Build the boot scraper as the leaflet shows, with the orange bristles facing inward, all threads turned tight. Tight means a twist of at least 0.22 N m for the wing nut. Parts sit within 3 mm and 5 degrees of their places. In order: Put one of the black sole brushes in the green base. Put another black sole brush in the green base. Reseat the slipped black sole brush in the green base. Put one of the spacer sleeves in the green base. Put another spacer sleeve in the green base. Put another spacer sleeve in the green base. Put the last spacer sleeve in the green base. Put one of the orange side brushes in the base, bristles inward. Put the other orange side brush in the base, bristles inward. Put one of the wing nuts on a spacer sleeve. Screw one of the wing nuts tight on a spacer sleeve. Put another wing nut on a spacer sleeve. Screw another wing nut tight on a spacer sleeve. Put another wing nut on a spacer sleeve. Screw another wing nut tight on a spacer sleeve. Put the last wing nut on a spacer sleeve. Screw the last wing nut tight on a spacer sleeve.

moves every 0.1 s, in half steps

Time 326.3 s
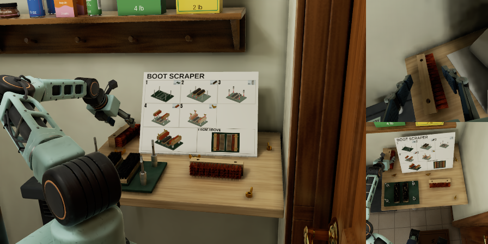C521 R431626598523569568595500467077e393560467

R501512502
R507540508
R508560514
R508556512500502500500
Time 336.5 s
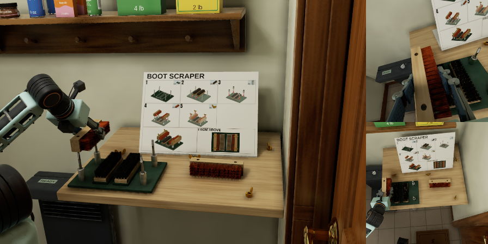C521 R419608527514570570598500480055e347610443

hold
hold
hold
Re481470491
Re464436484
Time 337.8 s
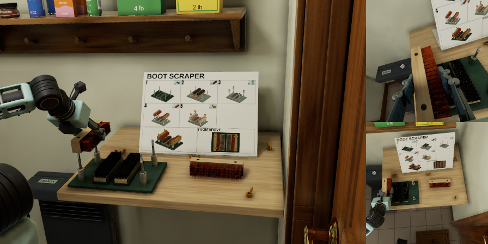C521 R420608527514569571598500480055e335570433

R499500498498500501500e508410479
Re515410479
Re520408477
Re524412476
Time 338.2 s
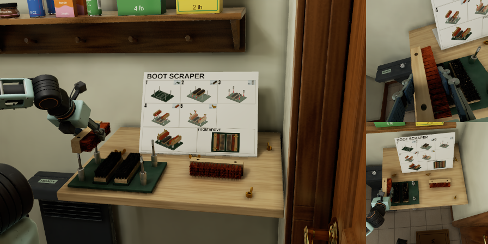C521 R420608527514569571598500481055e338551428

Re531414478
R500500500e536418479
Re544420481
R499500498e531446487
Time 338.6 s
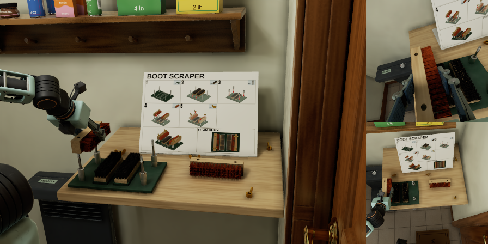C521 R420608527514569571598500480055e346533424

Re515478494
R500500500499500498500
hold
hold
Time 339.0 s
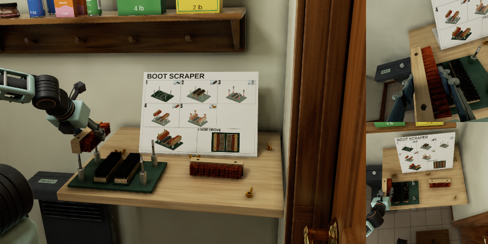C521 R420608527515569571598499480055e348530423

R489504505501500502500
R483510511
R488514508
R497516503
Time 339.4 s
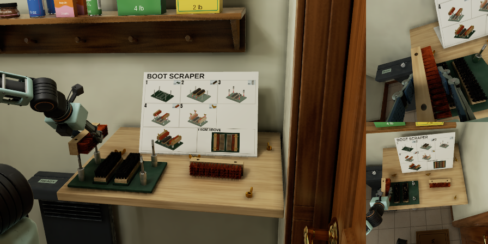C521 R417611529514569571598500480055e347531423

R500522500
R500530500
R499540498
R499550498
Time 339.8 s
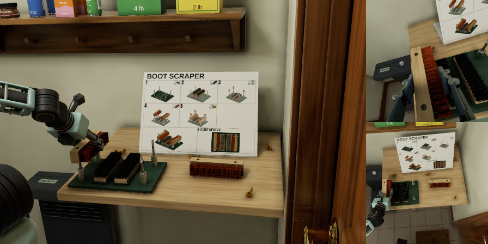C521 R417619529514569571598500480055e345536426

R499542498
R499528498e491526513
R499512498e496514507
Re499504502
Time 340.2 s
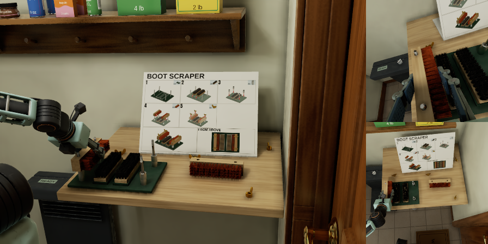C521 R417624528514569571598500480055e343541429

R500500500
hold
R500500500500500500513
R500498500
hold
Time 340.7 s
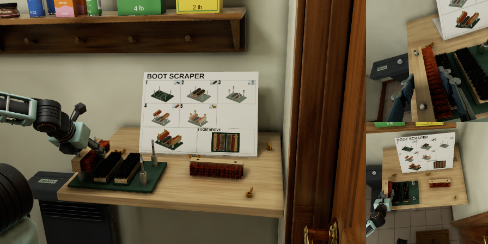C521 R417624528514569571598500480063e343542430

hold
hold
hold
R498466492
R497434484e517444453
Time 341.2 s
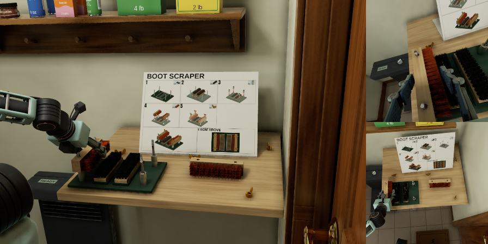C521 R417621528514569571598500480068e344539428

R498432486e520448455
R499448496e516462468
R501470502e509478487
Re503494497
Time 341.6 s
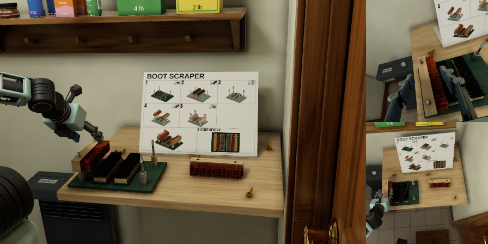C521 R417610526514569571598500480068e347530420

hold
hold
B501499500
B508495500
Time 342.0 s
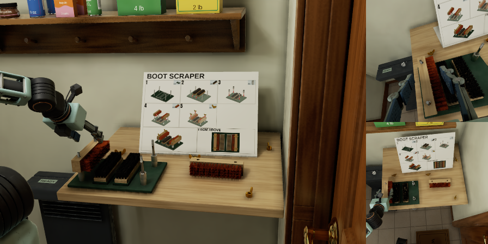C521 R417610526514569571598500480068e347530420

B520488500
B533480500
B542474500
B543473500
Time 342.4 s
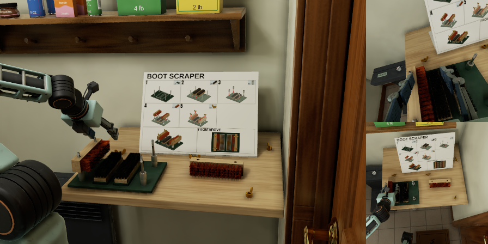C521 R430610533514569571598500480068e360530427

B539476500
B529482500
B515491500
hold
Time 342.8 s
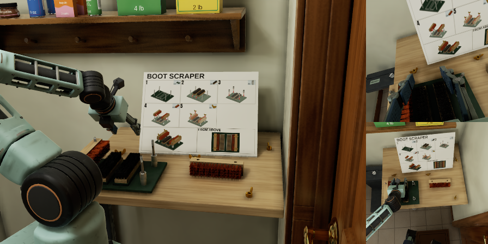C521 R445610540514569571598501480068e375530434

hold
hold
hold
hold
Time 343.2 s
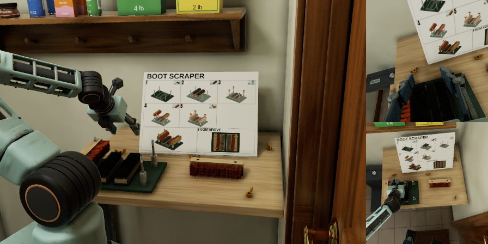C521 R444610539514569571598500480068e374530433

R516486497496480499500
R538478493493458498503
R567490488491444498500
R585506485491438497504e618482609
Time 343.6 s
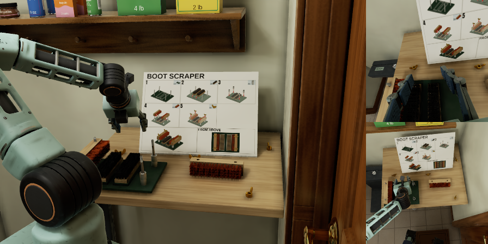C521 R449607538501572570600498501071e387524443

R597518482492436494500e621518627
R603526480492438494500e632534622
R605530480492438494500e649536604
R614534477492436494500e661548588
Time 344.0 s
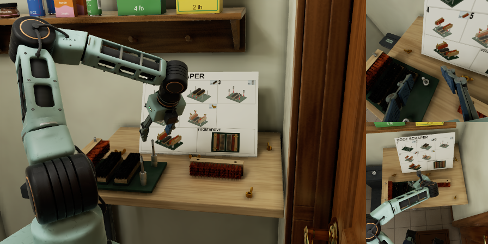C521 R473613534470578556585495552073e416529468

R618538476490436495503e665562570
R620540475490436495500e663572552
R618538476492438494500e658566528
R606534477494442493500e643556506
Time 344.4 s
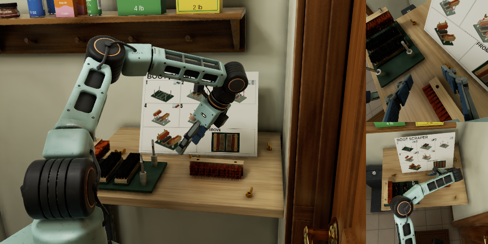C521 R499621528451582529550498587076e452544480

R589526482496452493500e622542489
R567520488496464495500e592530481
R540510494499480496500e556516486
R518504499
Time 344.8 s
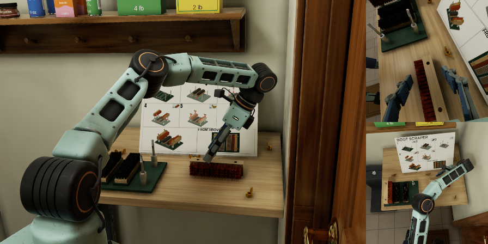C521 R514626525448584512523501597076e473552477

R504500501501498498500
hold
hold
R494530495500502500500
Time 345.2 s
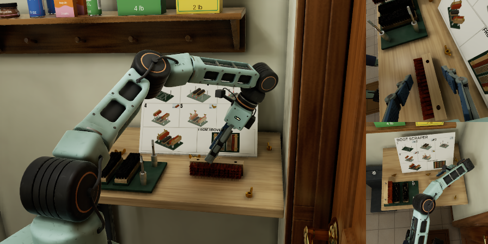C521 R514626525448585511522500598076e474552477

R491556492
R492558494
R493540498
R496524499
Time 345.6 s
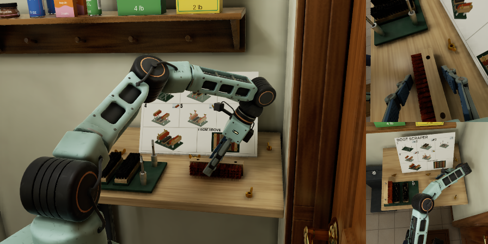C521 R513636524448585512522500597076e472555479

hold
hold
R500498500500500500466
hold
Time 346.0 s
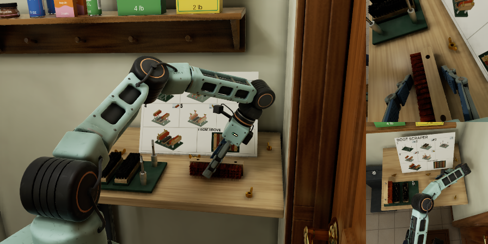C521 R513638524448585512522500597074e472555479

hold
hold
hold
hold
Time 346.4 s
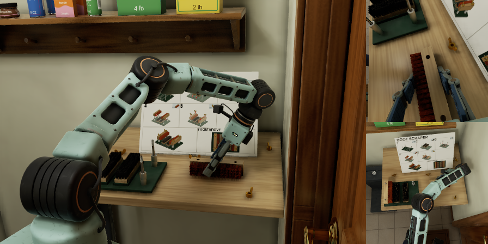C521 R513638524448585512522500597055e472555479

hold
hold
R498458501500508500500
R492418507500518500500
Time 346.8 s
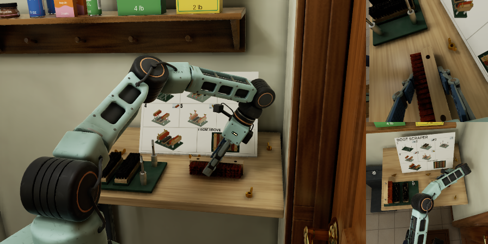C521 R513635524448585513525500597055e472553478

R462404528499538498500
R428418553500558500500e393418492
R405430559500570500500e364418484
R396436551500574500500e350416465
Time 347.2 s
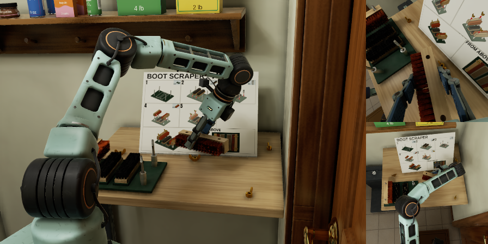C521 R502618532456585529555500584055e450535476

R391440528500572500500e352402431
R388446504498572501500e372384385
R396456481498566501500e406386359
R405464468498558501500e439404349
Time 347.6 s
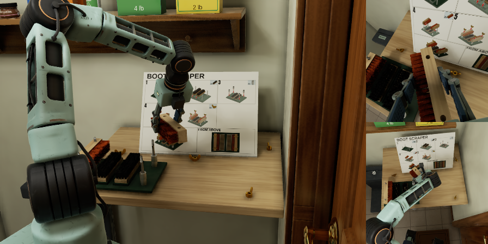C521 R478606536478585548591499542055e423512453

R417472466499552502500e466426358
R426488470498550501500e478452382
R431502470498550501500e469474409
R446514478500544500500e458494448
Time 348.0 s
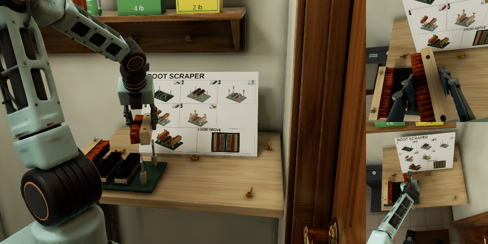C521 R459602528502585553600500497055e416500426

R469532488500532500500
R489536497500520500500
hold
hold
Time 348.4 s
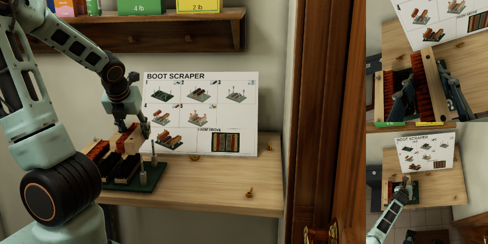C521 R455608527511585552598499481055e409502426

R500498500
hold
hold
R523502493
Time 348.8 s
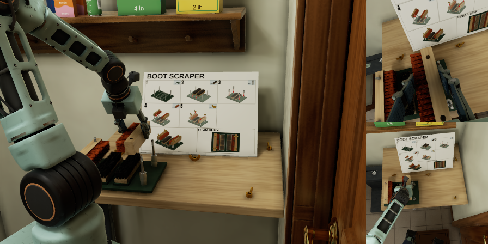C521 R455607527511585552598500481055e409502426

R543506489500502500500
R535512492
R509518495
R499524498
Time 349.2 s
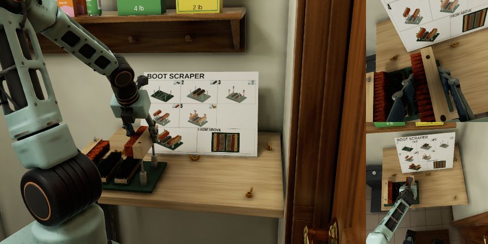C521 R461611525511585552598500480055e414501428

R499528498
R500542500
R500552500
R501548498
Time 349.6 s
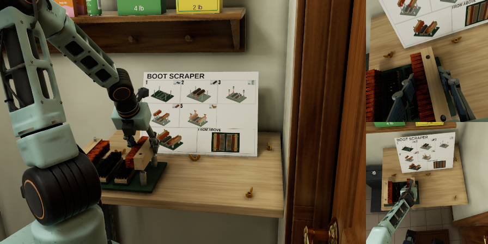C521 R461621525511585552598499480055e417502433

R499534498
R499518498
hold
hold
R500498500
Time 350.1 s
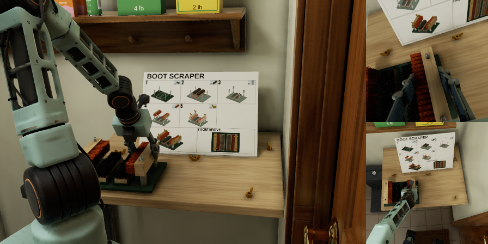C521 R461624525511585552598500480055e419503436

R500500500500500500513
R500500500
hold
hold
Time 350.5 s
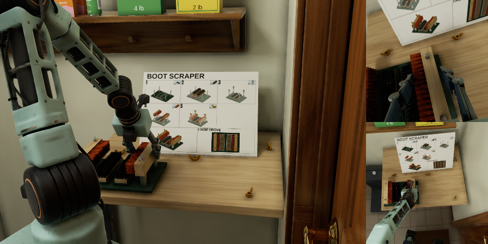C521 R461624525511585552598500480066e419503436

hold
hold
R499470496495502504500e471502486
R498440492487504506500e450504473
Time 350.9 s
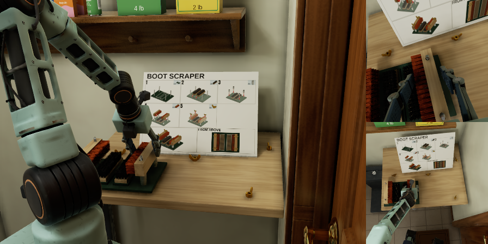C521 R461619524510586550598501479068e417503435

R509428502478512511495e437524504
R539432526467528516500e441554569
R565436545463542517490
R588444559472552512500
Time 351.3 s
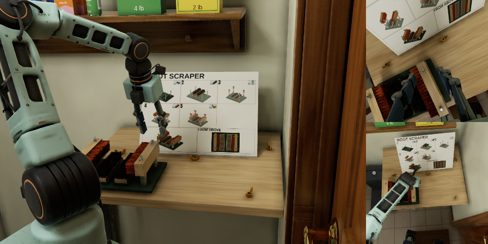C521 R470605531509596527590504456056e407512446

R602452570487556506493
R606462575501558496500
R593496568510558485496
R570554552514560477500
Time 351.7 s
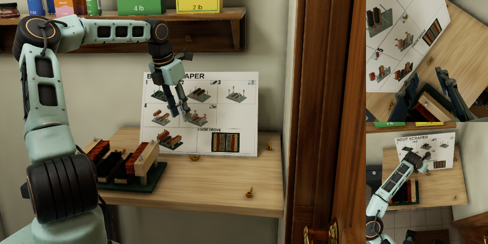C521 R491601545524595520563500422047e414528467

R546600535515554475500
R522616517514542475500
R510602505511530480500
R504576501508520485500
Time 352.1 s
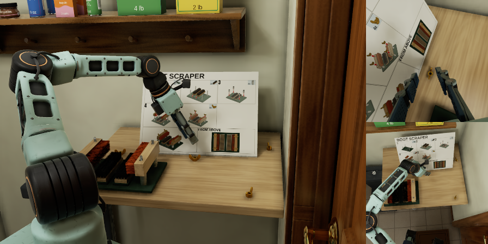C521 R496623549544588518538499407047e404548475

R502550499506512492500
R500522500
R499506498
hold
